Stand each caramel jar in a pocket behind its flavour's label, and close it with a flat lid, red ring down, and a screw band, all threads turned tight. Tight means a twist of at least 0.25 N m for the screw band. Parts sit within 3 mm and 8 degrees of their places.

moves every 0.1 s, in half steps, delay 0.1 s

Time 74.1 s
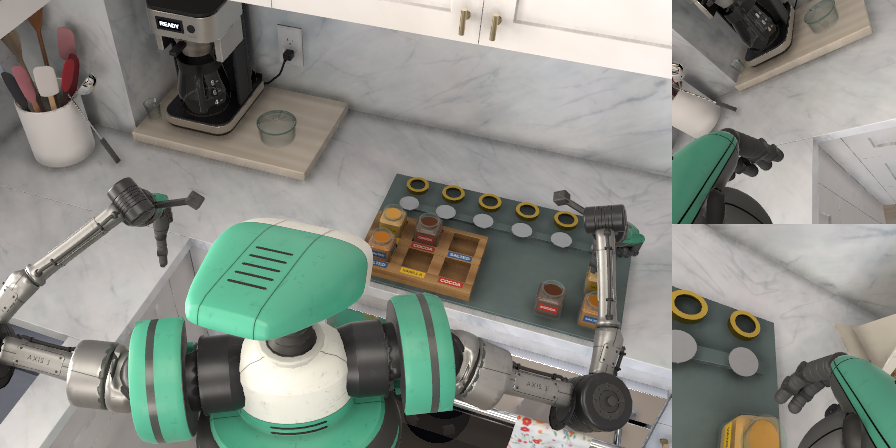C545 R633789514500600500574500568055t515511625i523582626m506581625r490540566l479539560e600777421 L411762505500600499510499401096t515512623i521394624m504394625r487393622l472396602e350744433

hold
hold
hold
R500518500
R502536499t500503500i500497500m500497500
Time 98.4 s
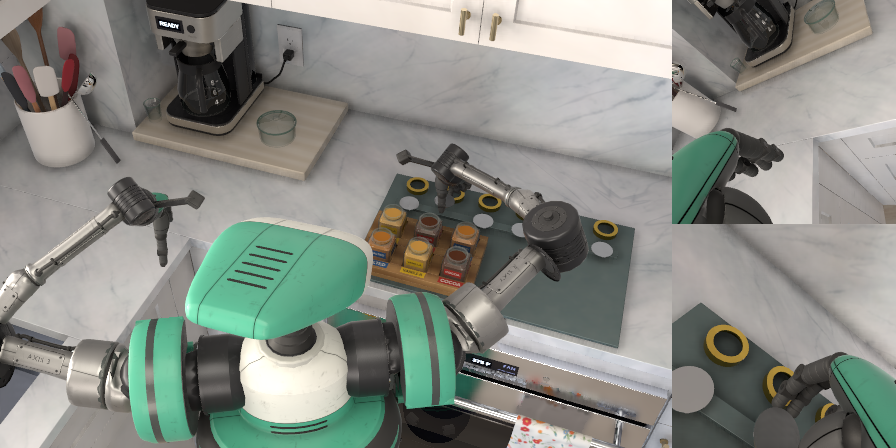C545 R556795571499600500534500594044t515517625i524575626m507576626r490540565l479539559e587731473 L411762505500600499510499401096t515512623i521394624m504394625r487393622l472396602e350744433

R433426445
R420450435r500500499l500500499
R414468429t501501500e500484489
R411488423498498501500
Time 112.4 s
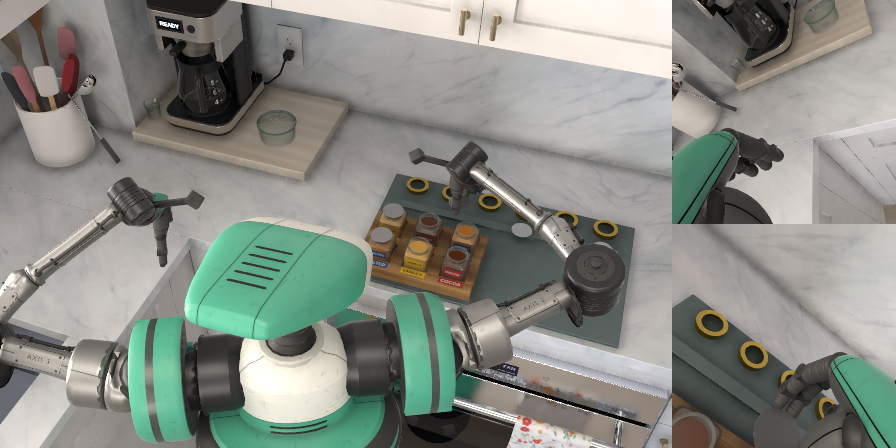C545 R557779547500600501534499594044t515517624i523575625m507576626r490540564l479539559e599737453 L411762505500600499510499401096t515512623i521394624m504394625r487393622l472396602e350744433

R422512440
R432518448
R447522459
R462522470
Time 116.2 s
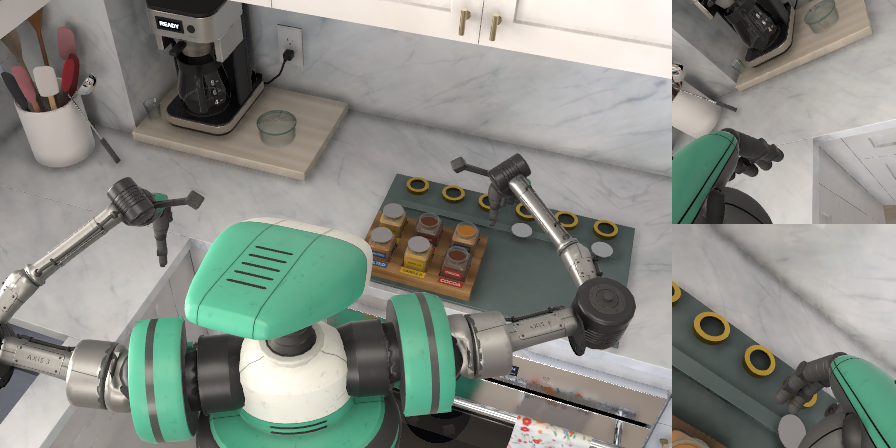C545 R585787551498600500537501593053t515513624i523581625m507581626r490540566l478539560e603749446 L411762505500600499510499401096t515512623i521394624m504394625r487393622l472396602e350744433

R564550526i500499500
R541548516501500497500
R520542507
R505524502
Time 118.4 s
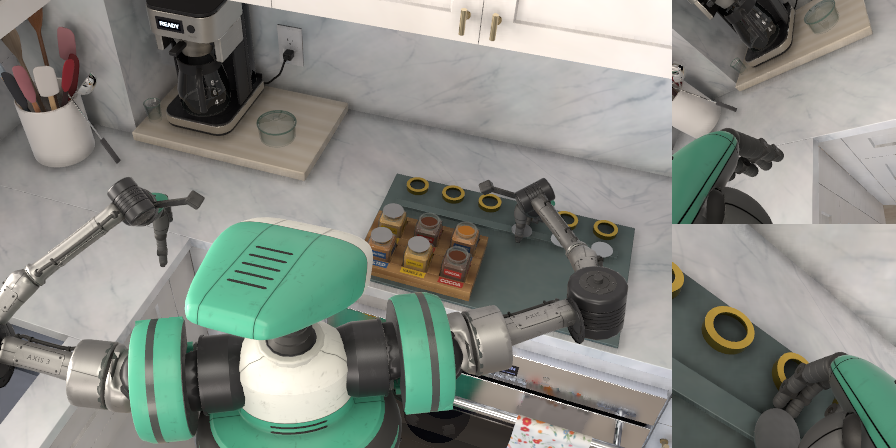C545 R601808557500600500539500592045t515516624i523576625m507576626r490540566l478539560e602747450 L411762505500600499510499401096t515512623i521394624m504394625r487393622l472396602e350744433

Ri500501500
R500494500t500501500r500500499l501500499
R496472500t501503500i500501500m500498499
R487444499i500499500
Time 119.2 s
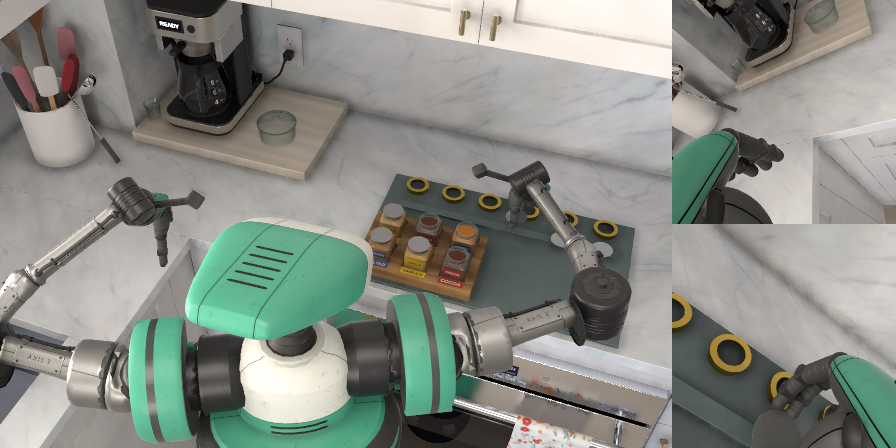C545 R594794556500600500539500592043t515516624i524574625m507574625r490540564l479539558e602746449 L411762505500600499510499401096t515512623i521394624m504394625r487393622l472396602e350744433

R395460490e491474521
R390470490e487464527
R390480490e482456531
R390488490
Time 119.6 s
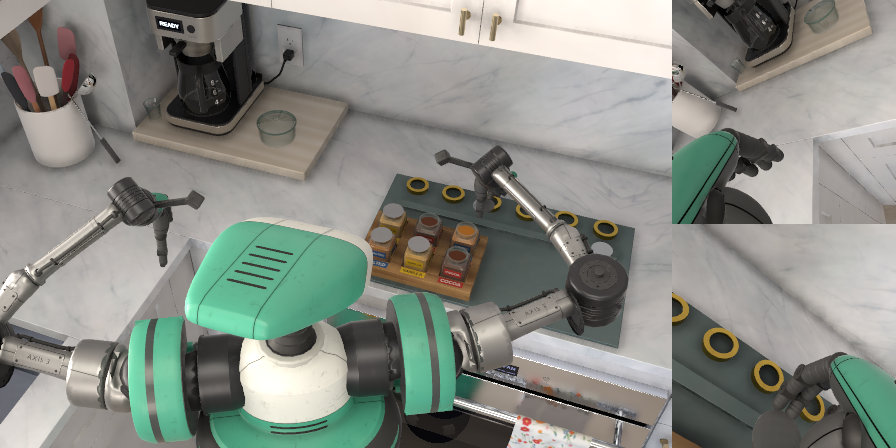C545 R573784554500600500539500592043t515516624i524574625m507574625r490540564l479539558e600741453 L411762505500600499510499401096t515512623i521394624m504394625r487393622l472396602e350744433

R399498491
R413504492498498501500
R437510493
R457512494
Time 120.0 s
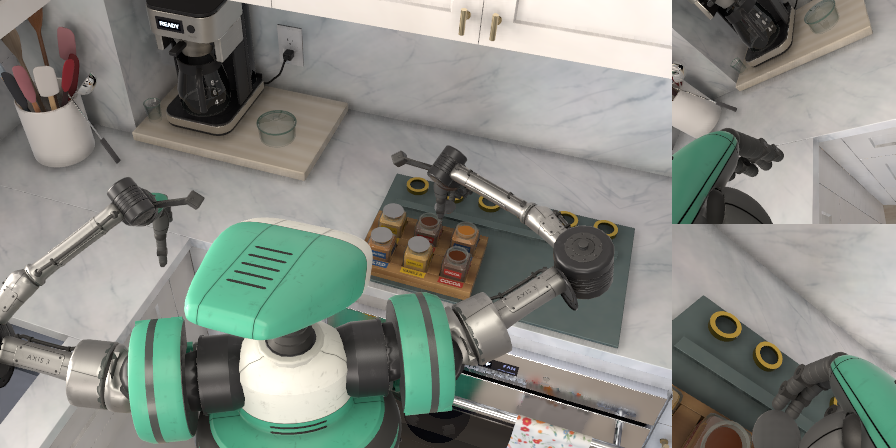C545 R552784552500600500539500592043t515516624i524574625m507574625r490540564l479539558e595731460 L411762505500600499510499401096t515512623i521394624m504394625r487393622l472396602e350744433

R477510496
hold
hold
hold
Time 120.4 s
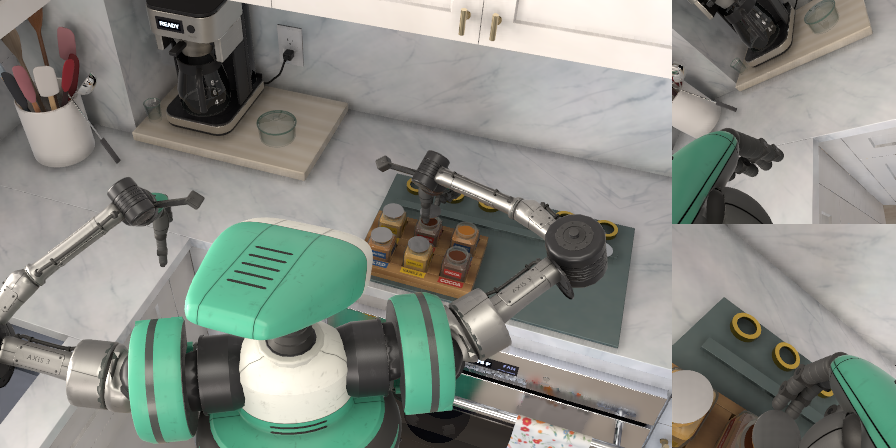C545 R546786551500600500538500592043t515516624i524574625m507574625r490540564l479539558e593729463 L411762505500600499510499400096t515512623i521394624m504394625r487393622l472396602e350744433

R497510499
R497522497
R497526497
R499524498
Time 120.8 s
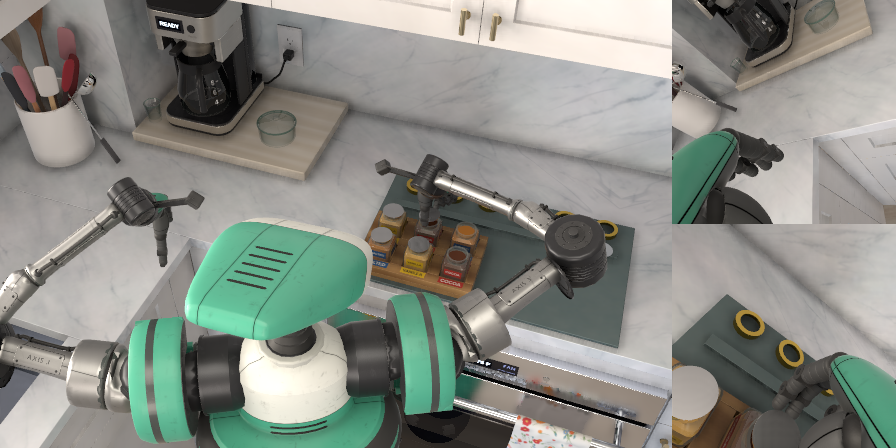C545 R546789551500600500538500592043t515516624i524574625m507574625r490540564l479539558e593730463 L411762505500600499510499401096t515512623i521394624m504394625r487393622l472396602e350744433

R500518500
R500514500m500499500
Rt500501500
Rt500499500i500501500m500501500
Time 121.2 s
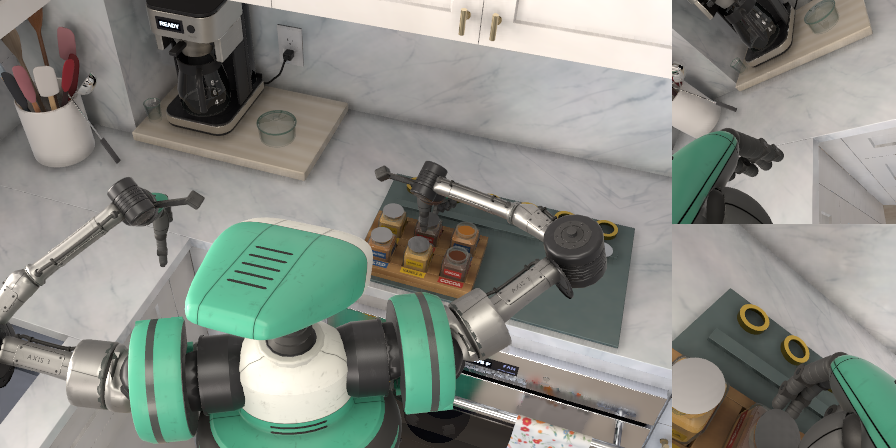C545 R546792551500600500538500592043t515516624i524574625m507575625r490540564l479539558e593730463 L411762505500600499510499401096t515512623i521394624m504394625r487393622l472396602e350744433

Rt500498500i500502500m500501500
Rt500497500i500503500m500502500
Rt500497500i500503500m500503500
Rt500497500i500505500m500505500
Rr500500501l500500501
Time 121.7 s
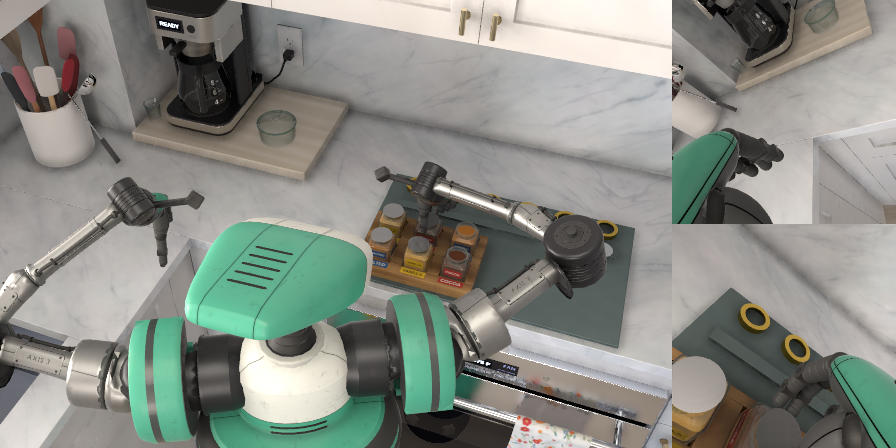C545 R546792551500600500538500592049t515513624i524578625m507578625r490540564l479539558e593730464 L411762505500600499510499401096t515512623i521394624m504394625r487393622l472396602e350744433

Rt500499500
hold
Rr500500501
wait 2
R504474500t500501500
R515450500
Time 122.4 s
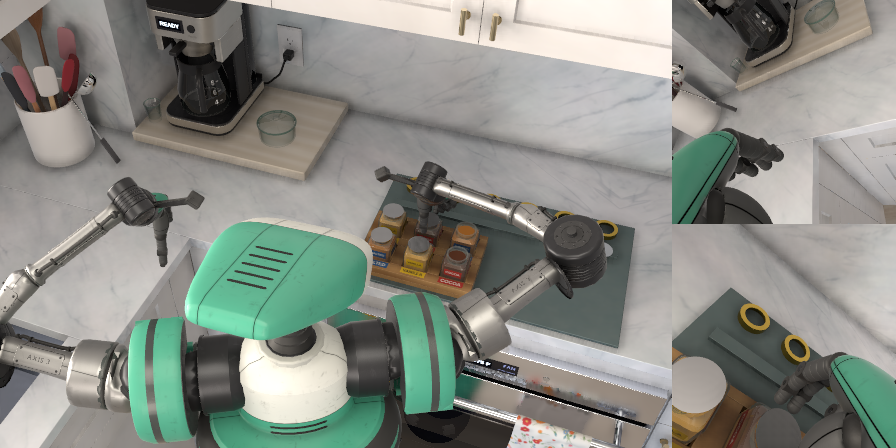C545 R546792551500600500538500592054t515512624i524581625m507581625r490540566l478539559e593730463 L411762505500600499510499401096t515512623i521394624m504394625r487393622l472396602e350744433

R544446497
R576464496500502500500e531538458
R597486496
R606504496500502500500
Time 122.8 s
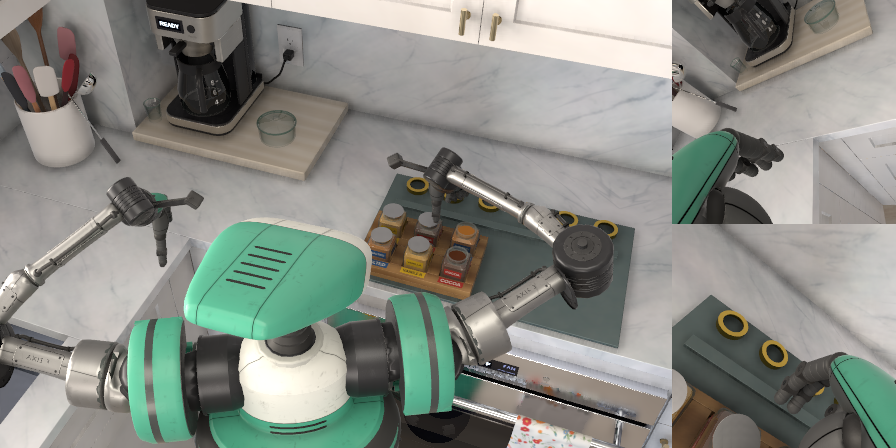C545 R554783550500600500539500592053t515513624i524581625m507581625r490540566l478539559e596733458 L411762505500600499510499400096t515512623i521394624m504394625r487393622l472396602e350744433

R604512497500502500500
R604518495
R603520493501504497500
R603522494
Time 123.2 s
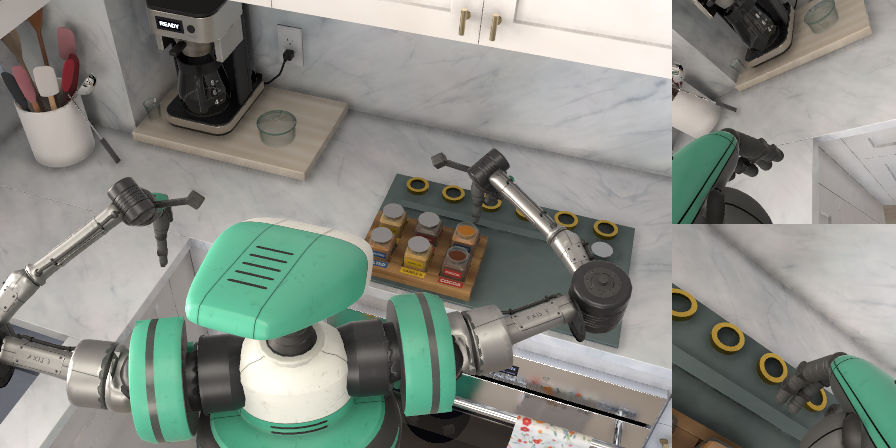C545 R576785550499600500540501592053t515513624i524581625m507581625r490540566l478539559e602745449 L411762505500600499510499401096t515512623i521394624m504394625r487393622l472396602e350744433

R602526496
R602528496500502500500
R602530496500504500500
R599530495
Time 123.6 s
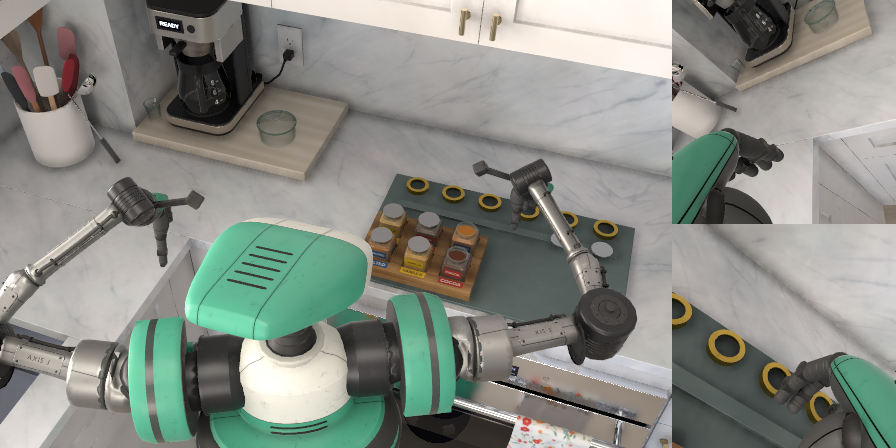C545 R598790549499600500541501591053t515513624i524581625m507581625r490540566l478539559e603754443 L411762505500600499510499401096t515512623i521394624m504394625r487393622l472396602e350744433

R588532495
R574532496
R552532496501502497500
R533528497
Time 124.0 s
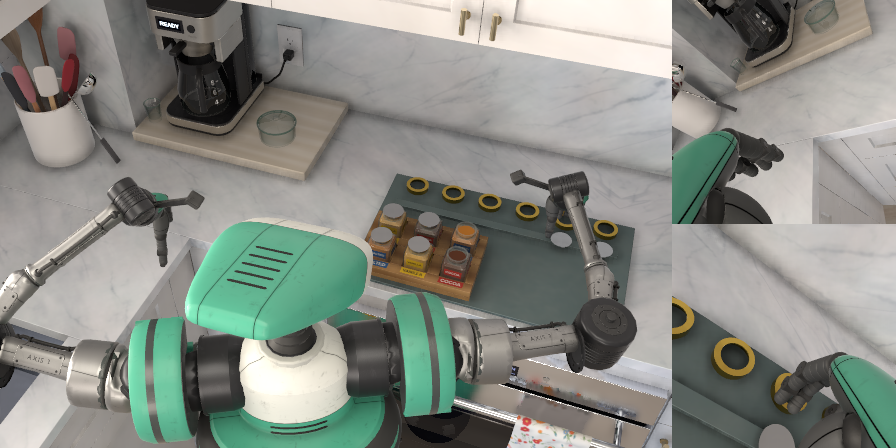C545 R616797549499600499542501591053t515513624i524581625m507581625r490540566l478539559e604757441 L411762505500600499510499401096t515512623i521394624m504394625r487393622l472396602e350744433

R516518498
hold
hold
hold
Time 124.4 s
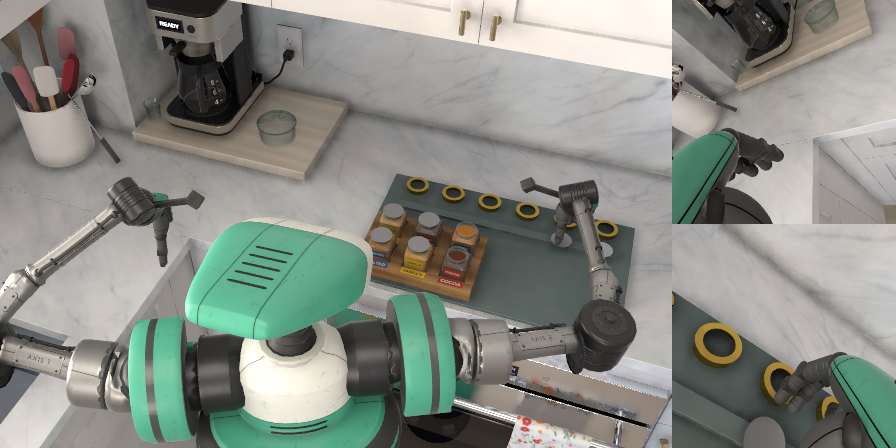C545 R621801548500600500543500590053t515513624i524581625m507581625r490540566l478539559e603758441 L411762505500600499510499401096t515512623i521394624m504394625r487393622l472396602e350744433

hold
hold
R498500501
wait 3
R504516500e501494497
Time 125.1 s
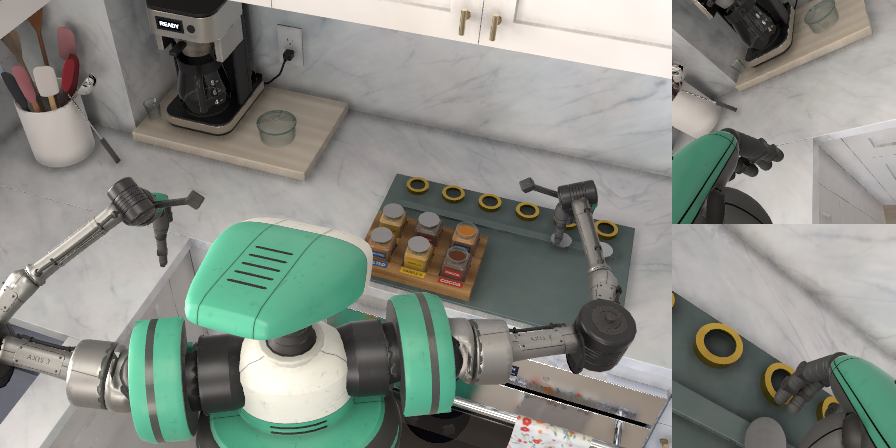C545 R621801548500600500543500590053t515513624i524581625m507581625r490540566l478539559e604758441 L411762505500600499510499401096t515512623i521394624m504394625r487393622l472396602e350744433

R506532500
R506536498
R502526499
R500516500
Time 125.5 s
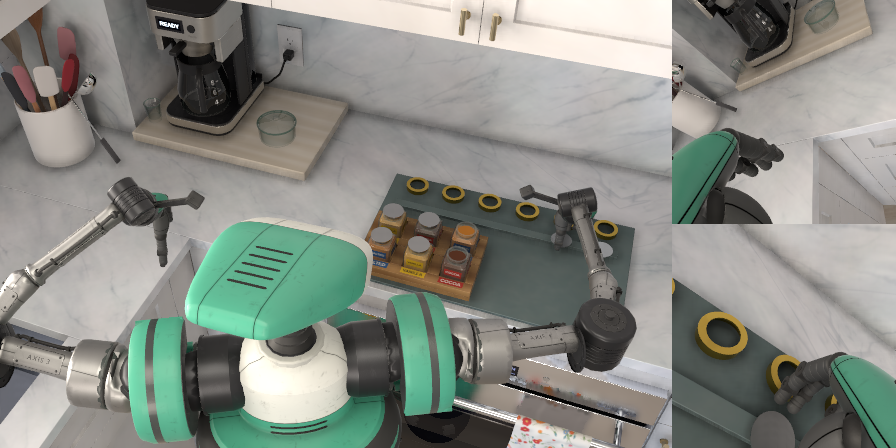C545 R622807548500600500543500590053t515513624i524581625m507581625r490540566l478539559e604757441 L411762505500600499510499401096t515512623i521394624m504394625r487393622l472396602e350744433

R500506500500498500500
hold
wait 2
Rt500505500i500495500m500495500
hold
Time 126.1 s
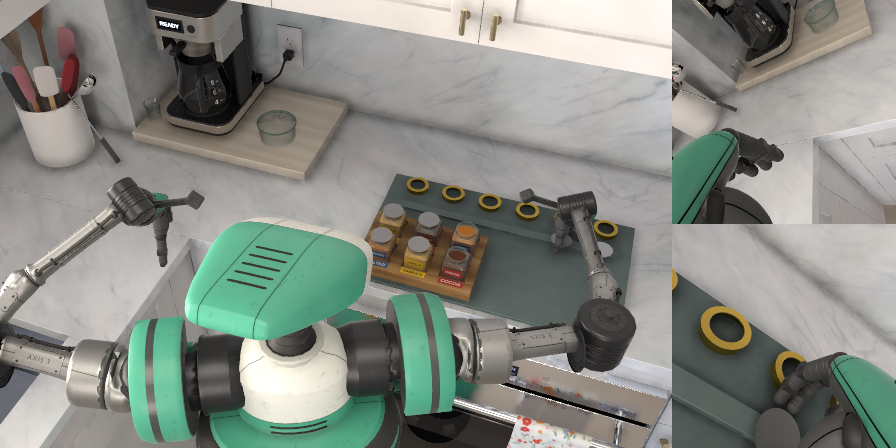C545 R622808548500600500542500591053t515513624i524581625m507581625r490540566l478539559e604758441 L411762505500600499510499401096t515512623i521394624m504394625r487393622l472396602e350744433

Rt500505500i500495500m500495500
Rt500504500i500495500m500495500
Rt500500499i500499500m500499500
Rr500500499
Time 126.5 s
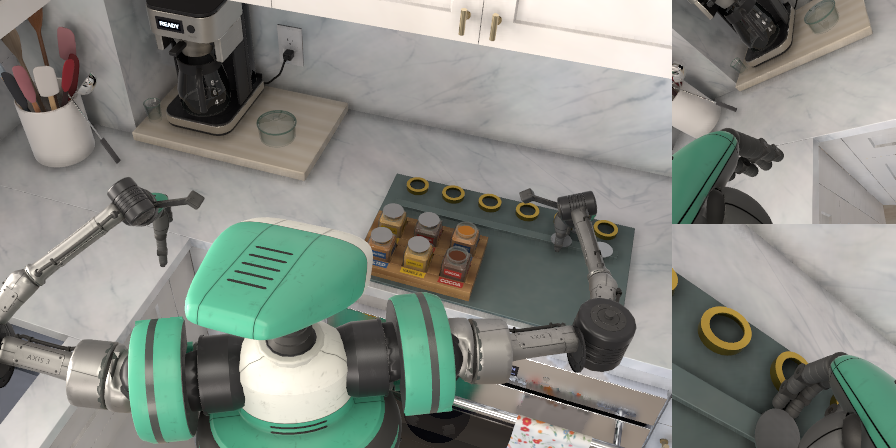C545 R622808548500600500542500591043t515517625i524575625m507576626r490540566l478539559e604758441 L411762505500600499510499401096t515512623i521394624m504394625r487393622l472396602e350744433

R497486499t500501500
R495458498t500502500m500499499l501500499
R477436492
R450430483
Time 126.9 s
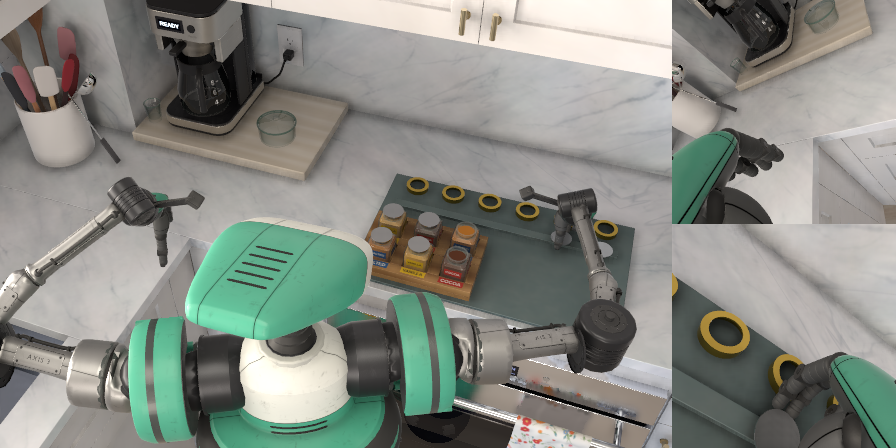C545 R621805548500600500542500591044t515517624i524575625m507576625r490540565l479539559e604758441 L411762505500600499510499401096t515512623i521394624m504394625r487393622l472396602e350744433

R422438473r500500499
R408450468500500500500
R400462465
R397470463e499510487
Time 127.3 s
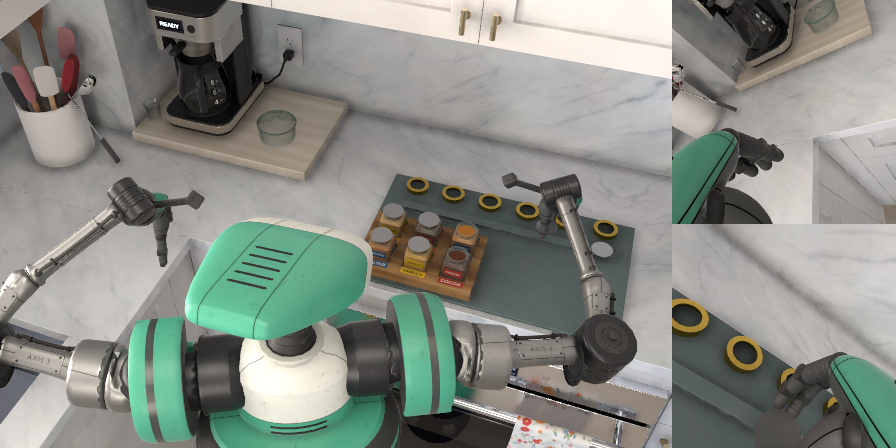C545 R607792543500600501543499590043t515517624i524575625m507576625r490540564l479539558e603764437 L411762505500600499510499401096t515512623i521394624m504394625r487393622l472396602e350744433

R395474462
R395478462
R395480462
R395482462
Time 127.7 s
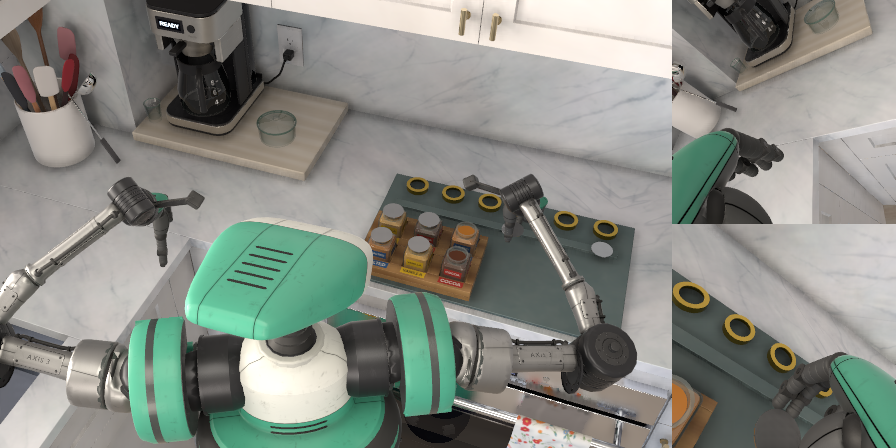C545 R586787535500600501543499590043t515517624i524575625m507576625r490540564l479539558e603766435 L411762505500600499510499401096t515512623i521394624m504394625r487393622l472396602e350744433

R400486465
R409492467
R425500474
R445506481
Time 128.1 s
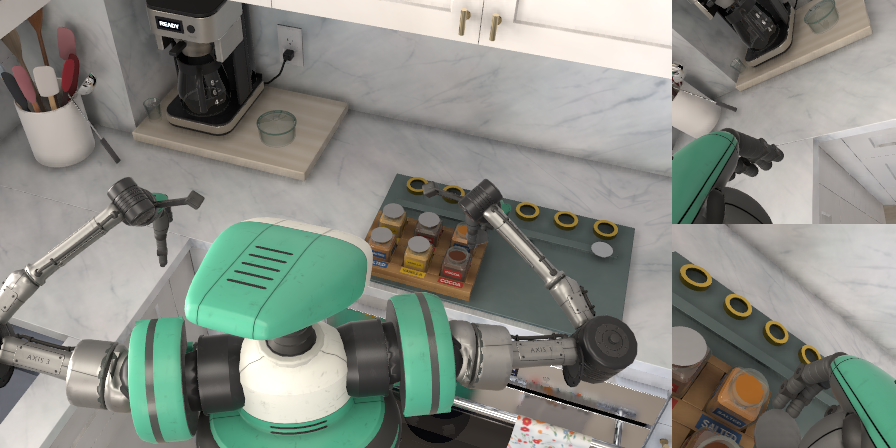C545 R566784527501600501543499590043t515517624i524575625m507576625r490540564l479539558e603762438 L411762505500600499510499401096t515512623i521394624m504394625r487393622l472396602e350744433

R468508489
R487506494
hold
R500500500499500503500
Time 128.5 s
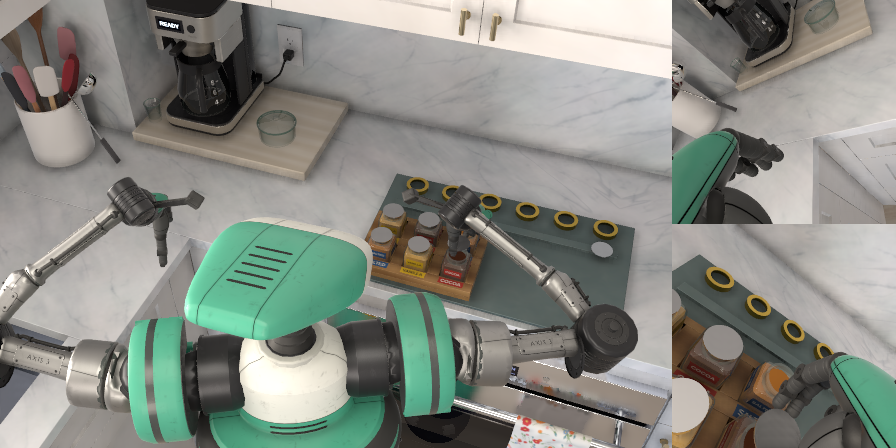C545 R558785525501600501543499590043t515517624i524575625m507576625r490540564l479539558e604759440 L411762505500600499510499401096t515512623i521394624m504394625r487393622l472396602e350744433

hold
hold
R503512497500500506500
R504524494503500512500e500532472
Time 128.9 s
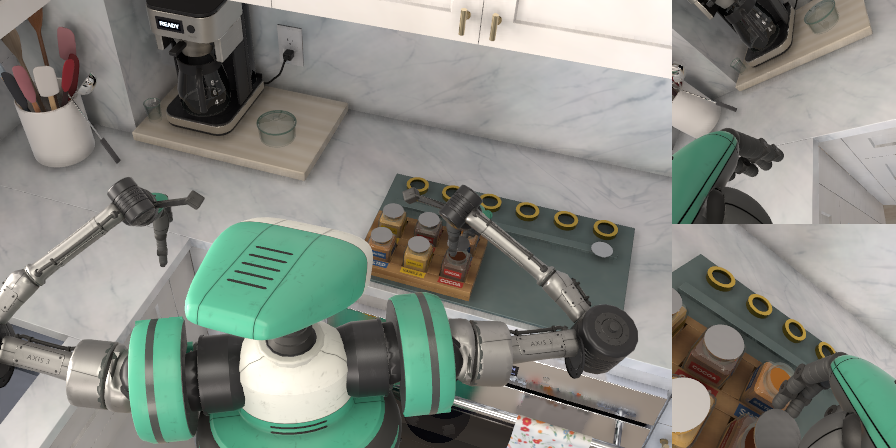C545 R558785525499600500543500590043t515517624i524575625m507576625r490540564l479539558e604759440 L411762505500600499510499401096t515512623i521394624m504394625r487393622l472396602e350744433

R502530495e496528480
R501526497e499516487
R500518500
R500516500m500499500
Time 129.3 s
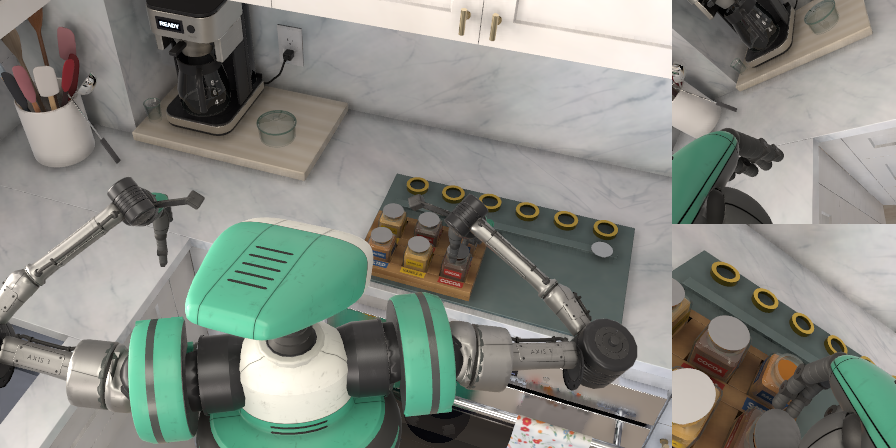C545 R559790524494600501543501590043t515517624i524575625m507576625r490540564l479539558e603764436 L411761505500600499510499401096t515512623i521394624m504394625r487393622l472396602e350744433

R500508500t500501500
Rt500499500i500501500m500501500
Rt500498500i500502500m500502500
Rt500497500i500503500m500503500
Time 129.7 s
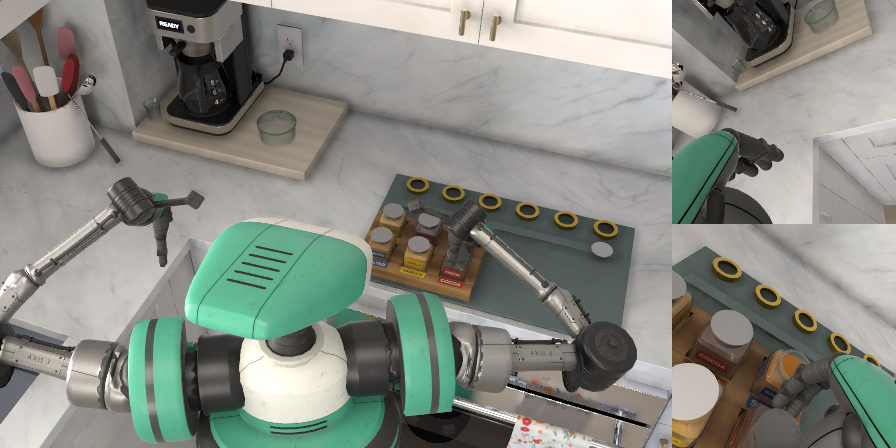C545 R559793524494600501543502590044t515517624i524575625m507576625r490540564l479539558e603765435 L411762505500600499510499401096t515512623i521394624m504394625r487393622l472396602e350744433

Rt500496500i500504500m500503500
Ri500504500m500503500r500500501l500500501
hold
R500498500r500500501
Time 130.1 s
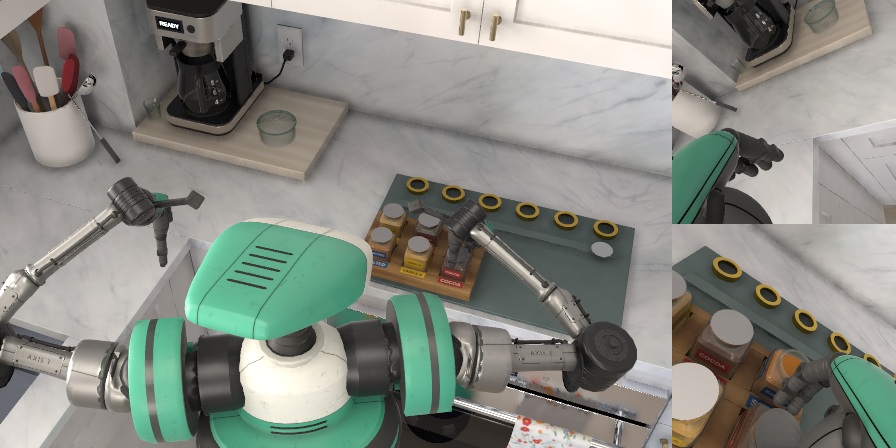C545 R559793524494600501543502590052t515513624i524580625m507580625r490540564l479539558e603765435 L411762505500600499510499401096t515512623i521394624m504394625r487393622l472396602e350744433

Rr500500501l500500501
hold
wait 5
R506472500t500501500
R519448503
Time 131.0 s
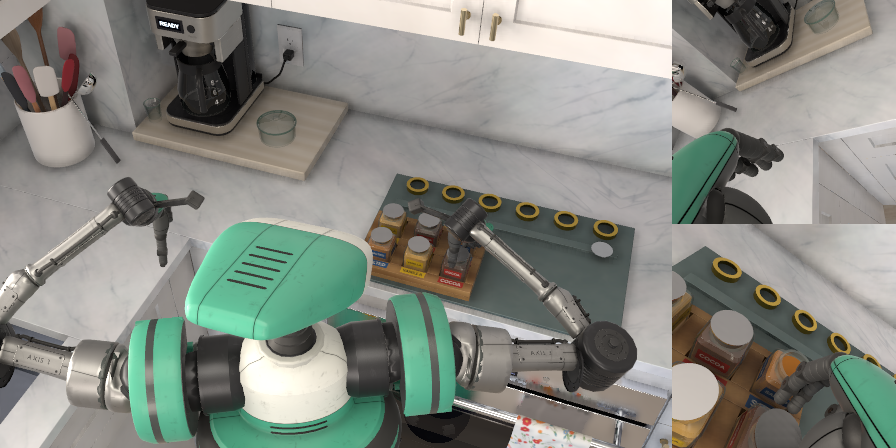C545 R559792524494600501543502590053t515512624i524581625m507580625r490540566l479539560e603765435 L411762505500600499510499401096t515512623i521394624m504394625r487393622l472396602e350744433

R554450511
R588470516
R611492518499500498500
R616508521e495526476
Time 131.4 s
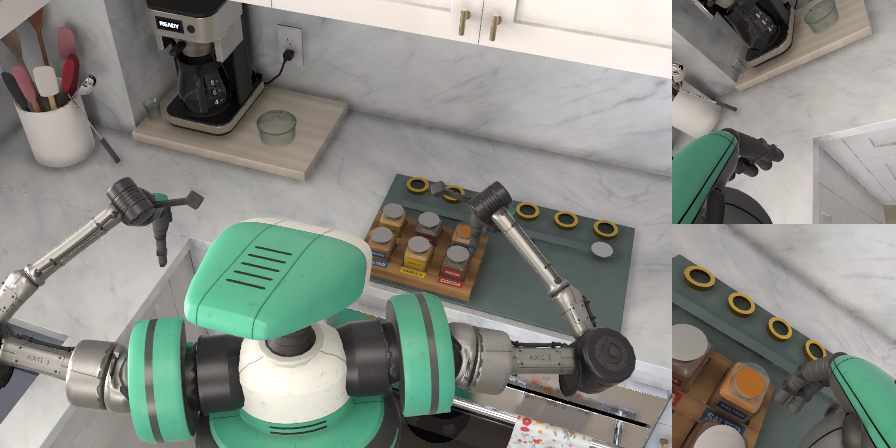C545 R572783526494600501543502590053t515513624i524581625m507580625r490540566l479539560e603767435 L411762505500600499510499401096t515512623i521394624m504394625r487393622l472396602e350744433

R614518521500500496500e495518483
R611522520500500496500e497512486
R611524520500498496500
R611526520500498496500
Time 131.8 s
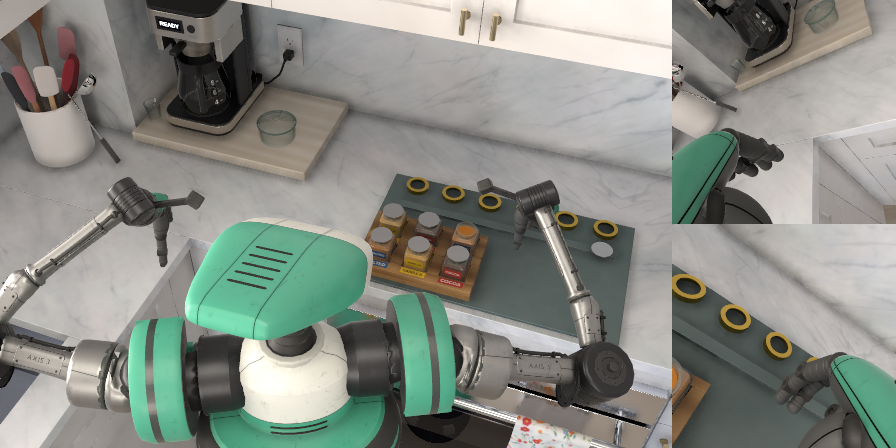C545 R595787531495600500542502591053t515513624i524581625m507580625r490540566l479539560e602771431 L411762505500600499510499401096t515512623i521394624m504394625r487393622l472396602e350744433

R611528520500500494500
R611528520
R611528520502500495500
R607530520e506472515
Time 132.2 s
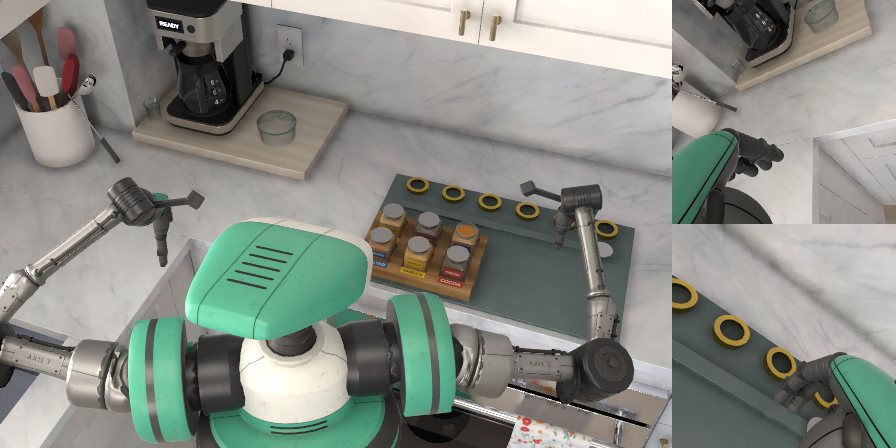C545 R619793536498600499541502591053t515513624i524581625m507581625r490540566l479539560e602771432 L411762505500600499510499401096t515512623i521394624m504394625r487393622l472396602e350744433

R598530519500500496500
R584528516
R563524513
R544520508
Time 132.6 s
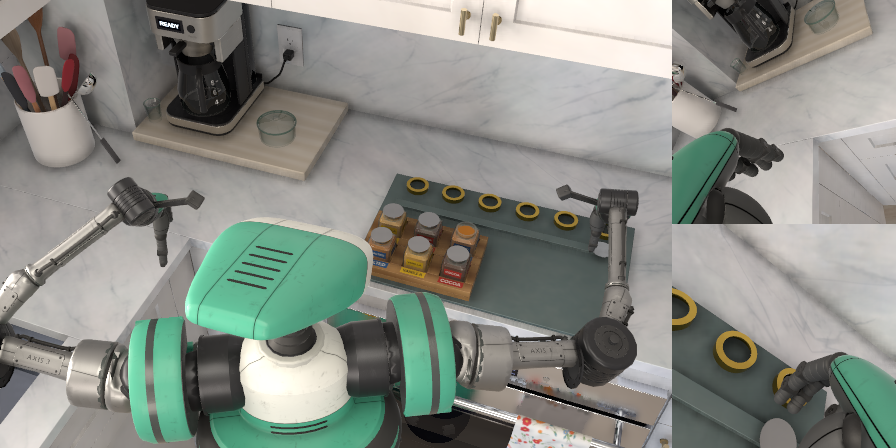C545 R638799539499600499541501591053t515513624i524581625m507581625r490540566l479539560e603764437 L411762505500600499510499401096t515512623i521394624m504394625r487393622l472396602e350744433

R524512506
hold
hold
hold
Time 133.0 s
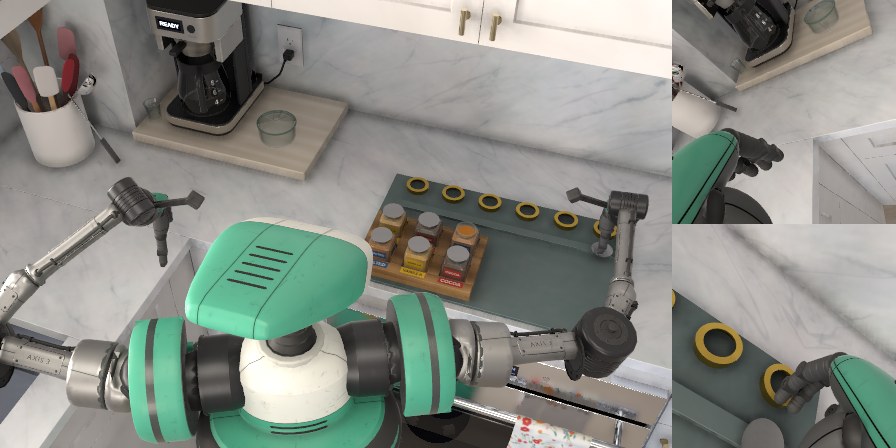C545 R642801540500600499541501591053t515513624i524581625m507581625r490540566l479539560e603761439 L411762505500600499510499401096t515512623i521394624m504394625r487393622l472396602e350744433

hold
R501516497
R502532495
R502536495
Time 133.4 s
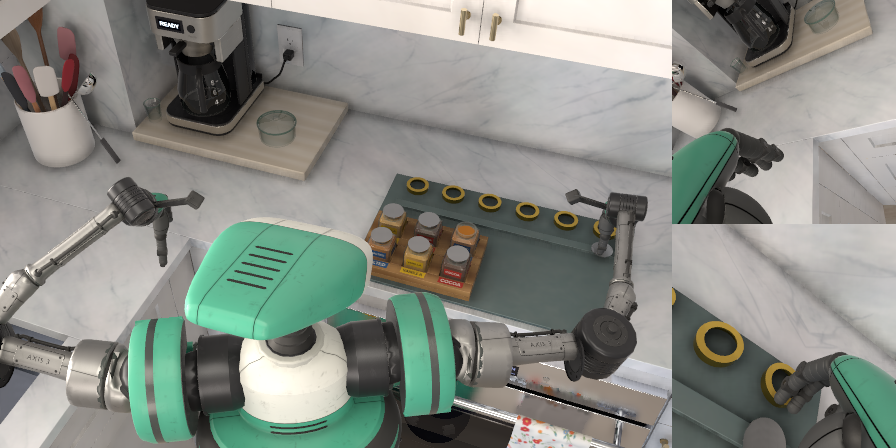C545 R643804540500600500541500591053t515513624i524581625m507581625r490540566l479539560e603762439 L411762505500600499510499401096t515512623i521394624m504394625r487393622l472396602e350744433

R499526498
R500514500
R500506500
R500502500
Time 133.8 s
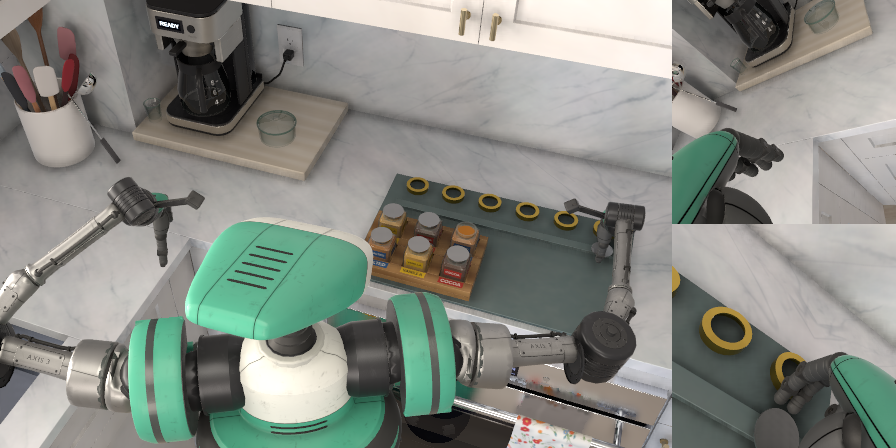C545 R643808540500600500541500591053t515513624i524581625m507581625r490540566l479539560e603763438 L411762505500600499510499401096t515512623i521394624m504394625r487393622l472396602e350744433

hold
Rt500505500i500495500m500495500
hold
Rt500505500i500495500m500495500
Rt500504500i500495500m500495500
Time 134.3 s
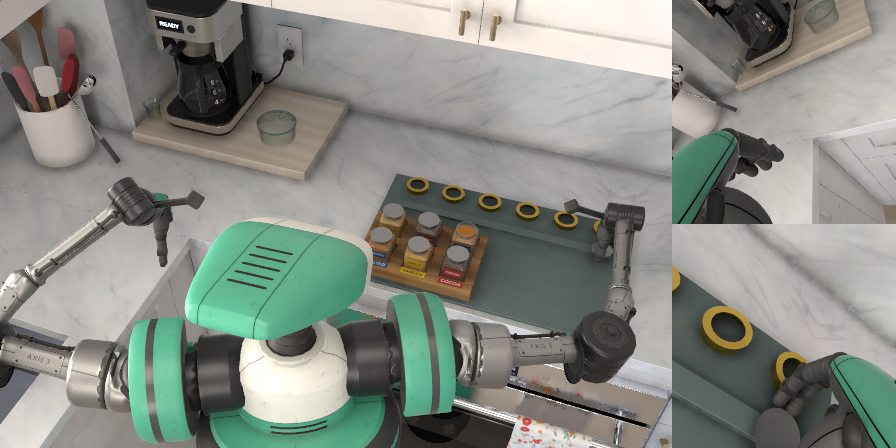C545 R643808540500600500541500591046t515516624i524577625m507577625r490540566l479539560e603763438 L411762505500600499510499401096t515512623i521394624m504394625r487393622l472396602e350744433

Rt499500500i500499500m499500500
Ri500501500r500500499l500500499
R497486499m500501500
R492462501t500502500i500499500m500498500
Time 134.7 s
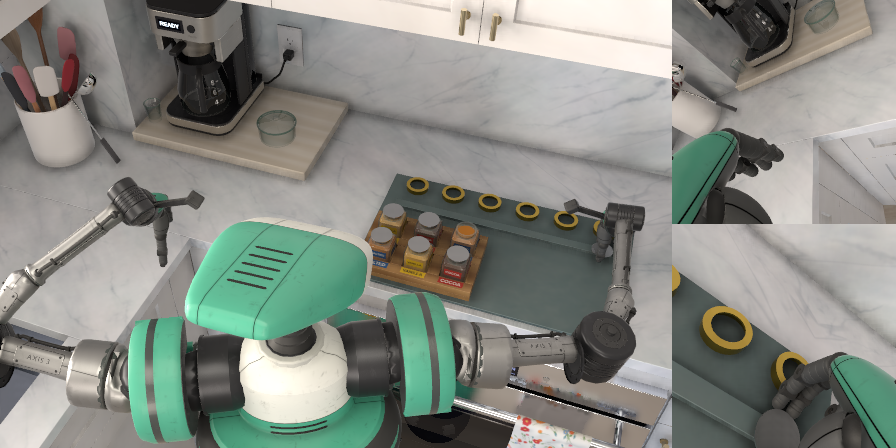C545 R643808540500600500541501591044t515517624i524576625m506576625r490540566l478539559e603763438 L411762505500600499510499401096t515512623i521394624m504394625r487393622l472396602e350744433

R471444503502500499500
R441440504r500501499
R415450504
R403462504
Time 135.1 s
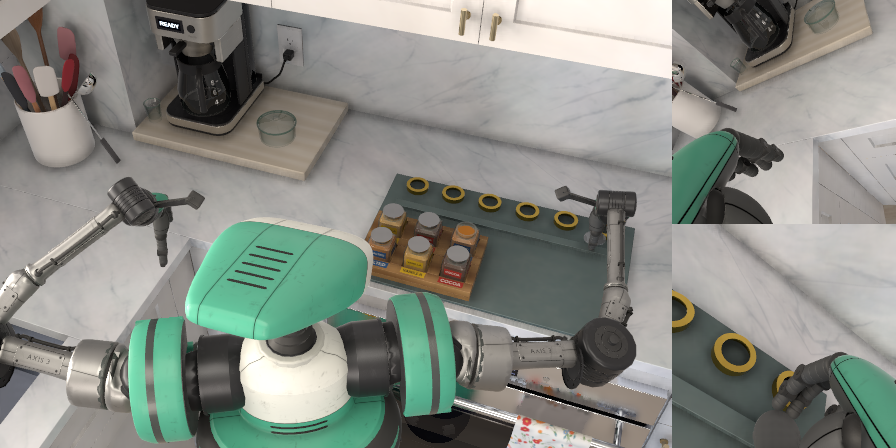C545 R634797540500600501541499591043t515517624i524575626m506575626r490540565l478539559e603764437 L411762505500600499510499401096t515512623i521394624m504394625r487393622l472396602e350744433

R399472506e500500496
R397476507e502492499
R395478505e501490504
R395480505e502486510
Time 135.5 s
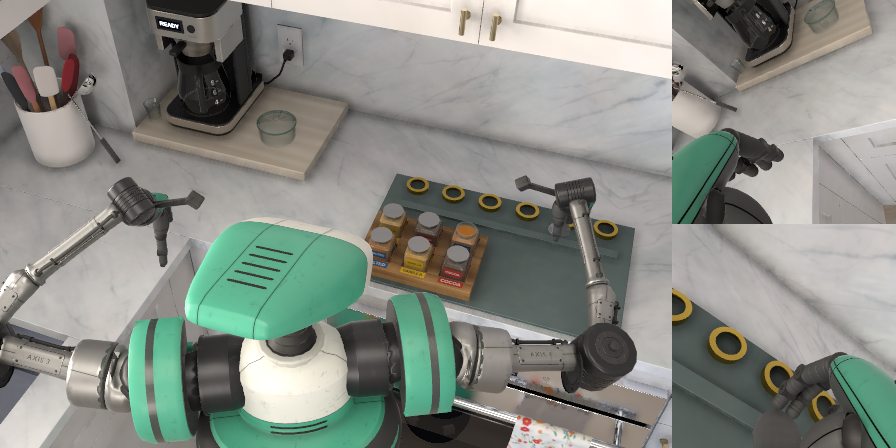C545 R613792541501600501541499591043t515517624i524574626m506575626r490541564l478539559e603765435 L411762505500600499510499401096t515512623i521394624m504394625r487393622l472396602e350744433

R395480505e503480512
R396484505e503470518
R396484505499498503500
R396486505
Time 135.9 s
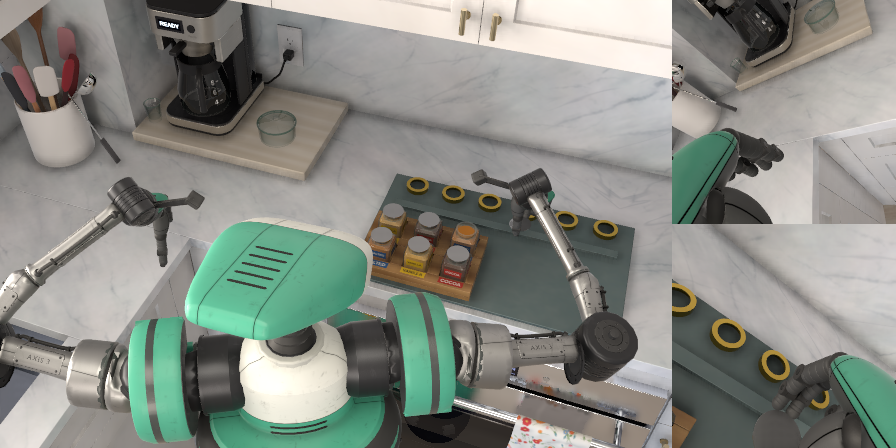C545 R591788542501600501541499591043t515517624i524574626m506575626r490541564l478539559e604762438 L411762505500600499510499401096t515512623i521394624m504394625r487393622l472396602e350744433

R403488504499500503500
R412490505
R428496503
R447500502
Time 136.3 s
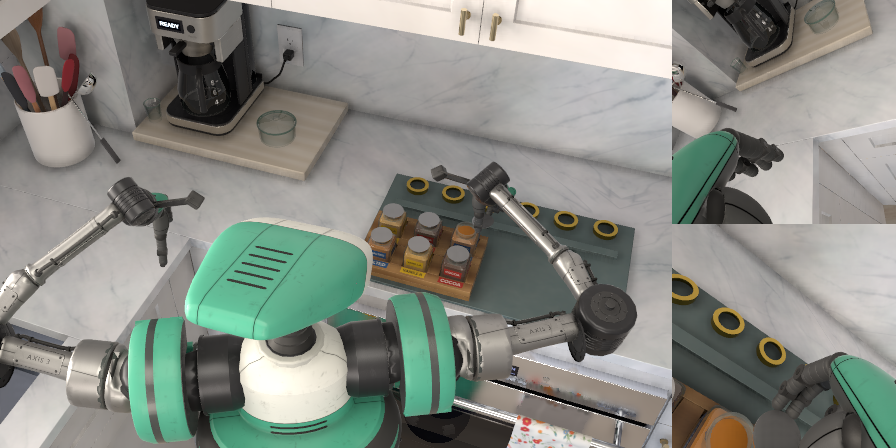C545 R572786543500600500541499591043t515517624i524574626m506575626r490541564l478539559e603752444 L411762505500600499510499401096t515512623i521394624m504394625r487393622l472396602e350744433

R468504502
R486502501
hold
hold
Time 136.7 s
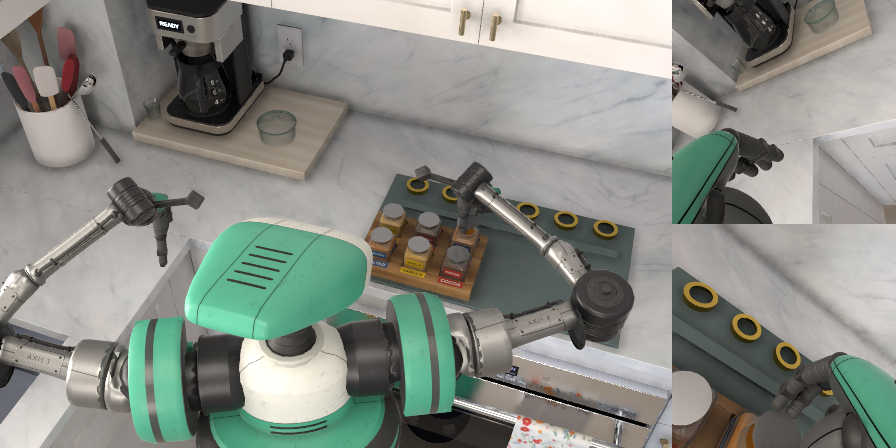C545 R566786543500600500541500591043t515517624i524574626m506575626r490541564l478539559e602747448 L411762505500600499510499401096t515512623i521394624m504394625r487393622l472396602e350744433

hold
R502508499499500509500
R502518499500500517500
R504524499
R502520499
